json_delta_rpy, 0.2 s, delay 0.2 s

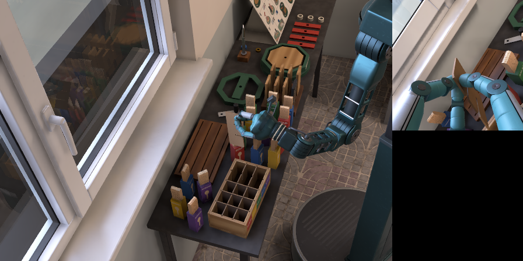R 312 379 267, 92 12 -36, -32 -28 -91, 0, tips 0 -7 152, 10 6 152, -6 4 152. Base. Camera -586 1179 1527, 56 -39 -73, -64 -76 -9

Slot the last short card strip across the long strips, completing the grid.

{"arm": {"position": {"x": -41.5, "y": 13.1, "z": -15.3}, "rotation": {"roll": -3.5, "pitch": -7.5, "yaw": 5.1}}}
